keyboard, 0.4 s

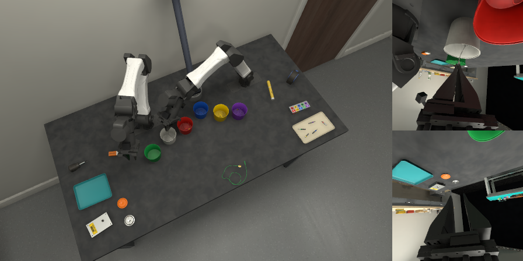R -283 1068 346, -1 73 -68, 100 5 5, 25. L -143 1134 513, -43 70 -57, 80 0 -60, 3. Camera 2033, 0 91 41, 100 0 0

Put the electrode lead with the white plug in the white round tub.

L> d2 f18 w1 x3
